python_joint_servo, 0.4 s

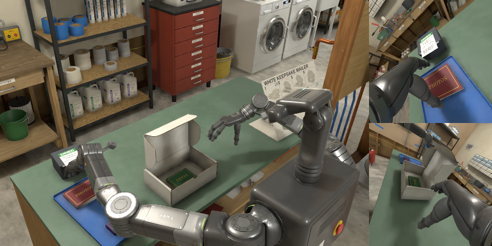R joints 46 54 -29 89 108 -72 -41, 499 -251 977, 2 38 -93, 47 81 34, 96, tips 15 -12 123, 21 104 125, 4 106 125, -13 107 122, -28 104 103. L joints 84 30 -75 47 63 -58 23, 716 301 934, -1 1 -100, -100 -7 0, 96, tips 15 17 121, 21 -106 124, 4 -110 123, -13 -111 119, -27 -105 102. Torso joints 287. Base. Camera -290 721 1869, 61 -57 -54, -68 -74 1
right.servo_j([0.809, 0.938, -0.498, 1.556, 1.881, -1.252, -0.718])
right.gripper.move(0.096)
right.move_thumb(0.015, -0.012, 0.123)
right.move_index(0.021, 0.104, 0.125)
right.move_middle(0.004, 0.106, 0.125)
right.move_ring(-0.013, 0.107, 0.122)
right.move_little(-0.028, 0.104, 0.103)
left.servo_j([1.458, 0.528, -1.312, 0.823, 1.105, -1.008, 0.407])
left.gripper.move(0.096)
left.move_thumb(0.015, 0.017, 0.121)
left.move_index(0.021, -0.106, 0.124)
left.move_middle(0.004, -0.110, 0.123)
left.move_ring(-0.013, -0.111, 0.119)
left.move_little(-0.027, -0.105, 0.102)
torso.move(0.287)
base.move(0.000, 0.000, 0.000)

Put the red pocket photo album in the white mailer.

right.servo_j([0.806, 0.937, -0.498, 1.554, 1.882, -1.250, -0.722])
right.move_thumb(0.015, -0.013, 0.123)
right.move_index(0.022, 0.105, 0.124)
right.move_little(-0.028, 0.105, 0.102)
left.servo_j([1.389, 0.514, -1.345, 0.778, 1.108, -0.906, 0.406])
left.move_thumb(0.015, 0.014, 0.122)
left.move_index(0.021, -0.105, 0.124)
left.move_middle(0.004, -0.108, 0.124)
left.move_ring(-0.013, -0.109, 0.120)
left.move_little(-0.028, -0.103, 0.103)
torso.move(0.288)
